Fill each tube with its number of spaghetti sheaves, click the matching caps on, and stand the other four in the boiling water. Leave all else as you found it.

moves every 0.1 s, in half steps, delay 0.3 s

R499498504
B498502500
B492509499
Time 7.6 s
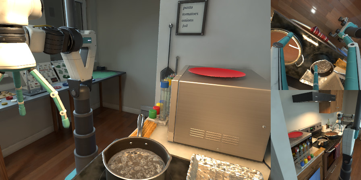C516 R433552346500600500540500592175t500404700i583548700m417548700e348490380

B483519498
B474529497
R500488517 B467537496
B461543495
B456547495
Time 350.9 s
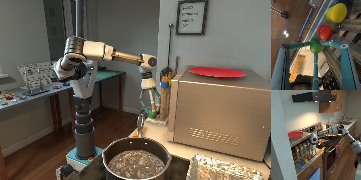C516 R527600479518598490588479456045t500471699i526515699m476514699e433511453

Rt500504498i495496498m506496498
Rt500508498i489493497m512493497
Rt500511497i485492496m515491496
Ri486492496m513492496
R499492504
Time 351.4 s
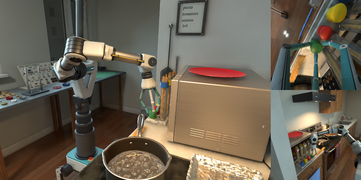C516 R527600479518598490588479456041t500473699i524514699m477513699e433511453

R497484503e496494501
R492464504m513492496e487482502
R487438507
R483406516
R483380526
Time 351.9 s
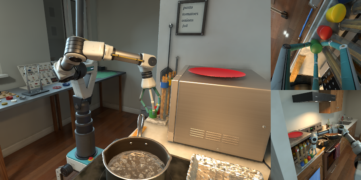C516 R527598479518598490588479456040t500474699i524514699m478513699e432510453

R490362539
R500354548e496446539
R510352555e509444551
R521352559e521446561
R532354560e535456568
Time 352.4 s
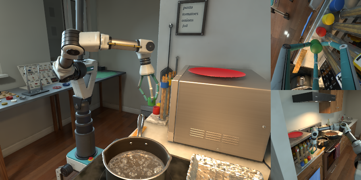C516 R525576484519598490587479456040t500474699i524514699m478513699e429501457

R544360560e547462578
R559370558e562472589
R578382554e579486602
R593408544e594506607
R602440530e603528607
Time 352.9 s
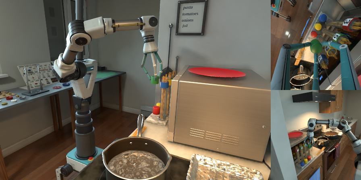C516 R532547495518598490588480456040t500474699i524514699m478513699e436491472

R596472515
R577494503
R549502498
R524502497
hold
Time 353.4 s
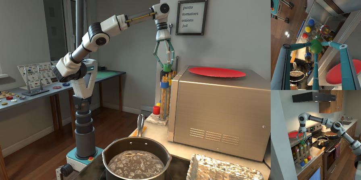C516 R551535501517598491588480456040t500474699i524514699m478513699e455495493

hold
hold
hold
R499500504
R499504504
R499508504497500501500
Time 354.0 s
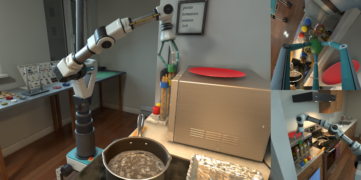C516 R554536500518598490588479456040t500474699i524514699m478513699e457497496

R499512504
R499512504
R499512504
R499512504
R499512504
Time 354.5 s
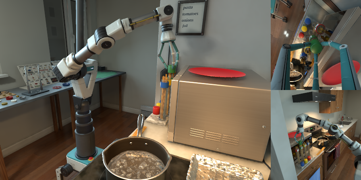C516 R554538500518598489588479457040t500474699i524514699m478513699e458497496

R499512504i487491496m514493496
R499512504
R497512503
R497512503
R497512503
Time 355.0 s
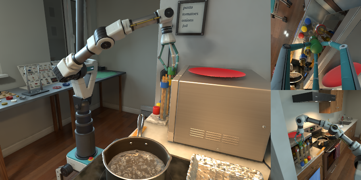C516 R554540500518598489588479457040t500474699i524514699m478513699e457498494

R499510504
R499512504
R499510504
R499508504
R499504504
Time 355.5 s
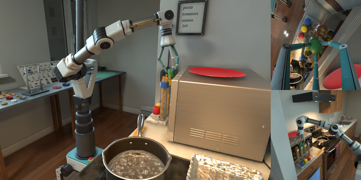C516 R554543500518598489588479457040t500474699i524513699m478513699e457498492

Ri486493496m513492496
hold
hold
R499504504t500517495i477487492m522487492
R499508504t500526492i467481486m533480486
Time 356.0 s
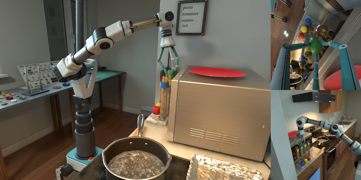C516 R554544500518598489588479457040t500474699i524514699m478513699e457498492

R499514504i466480486m533480485
R499518502i467479486m534480485
R501520503
R501522503i467478486
R501522503
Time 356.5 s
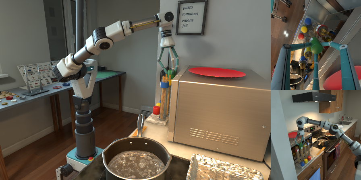C516 R554545500518598489588479457038t500476698i523515699m478513699e456498491

R501524503t500525492i467479487
hold
R502524501
R504524501
hold
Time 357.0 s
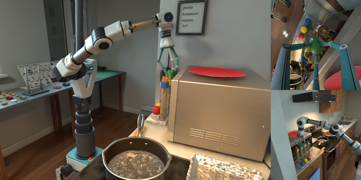C516 R554545500519598489587478456038t500477697i523516699m479514699e456498490

hold
hold
R503508503499500502500t500512497i483489495m517489495
R504512501t500499500i500500501m500500501
R504508501i501500500m499500500
R504500501t500499500i501501500m499501500
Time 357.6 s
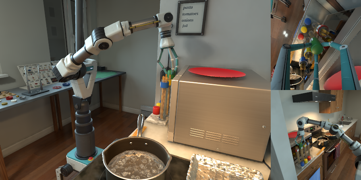C516 R554545500519598489587478456039t500477697i523516699m478515699e456499491

R499476502t500499500i502501500
R496458505500500500500t500499500i502501500m498501500
R484450512t500499500i503501500m497502500
R465452518i502501500
R438476525t500499500m497501500
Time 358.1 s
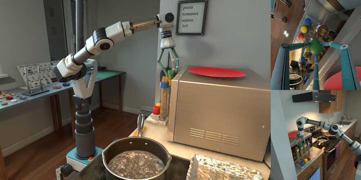C516 R554544500518598489588479456046t500472698i525518699m476516699e457499492

R416508526t500497501i502499500
R411558516t500496501m498500500
R420596502502500501500e436498409
R440628485t500498500e452522412
R455644476t500499500i501500500m499500500e468536421
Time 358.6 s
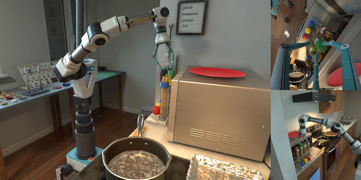C516 R543542504518598489588479457052t500469699i528517699m472517699e447492484

R470652470t500499501e480548429
R482652465e492556437
R490646465502500501500e502558448
R497634468e507560456
R501608475e510550469
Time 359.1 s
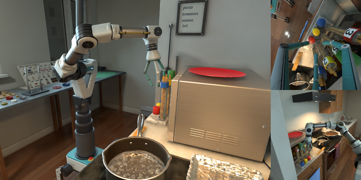C516 R534570498518598490588479456055t500466700i529517699m471517699e440498468

R503578482e510538480
R502544492
R501520498
hold
hold
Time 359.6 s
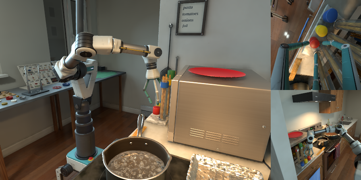C516 R534592493517598491588480456055t500466700i529517699m471517699e441506462

hold
R499506504
R499514504
R499526504501500498500
R499532502
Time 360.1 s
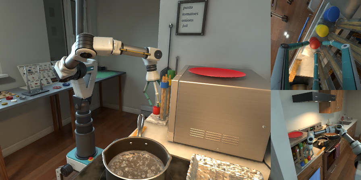C516 R534592493518598491588480456055t500466700i529517699m471517699e441507462

R499534502
R499530502
R499520504
hold
hold
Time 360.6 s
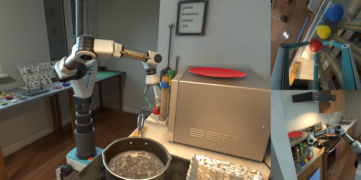C516 R534599493518598491587479456055t500466700i529517699m471517699e442510461

hold
hold
Rt500505500i497498500m504497500
hold
Rt500505500i497498500m504498500
Rt500505500i497498500m504498500
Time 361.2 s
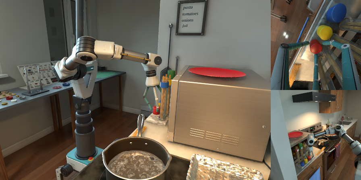C516 R534600493518598491587479456053t500468700i529517699m472517699e442510461

Rt500505500i497498500m504498500
Rt500501499i497498500m499500500
Rt500504499i496498499m504497499
Rt500508498i491495498m510494497
Rt500512497i487492496m515491496
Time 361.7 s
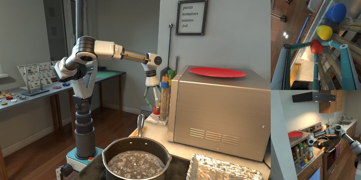C516 R534600493518598491587479456043t500473700i525515699m476515700e442510461

hold
R497492503
R497484503
R492464504
R485436508
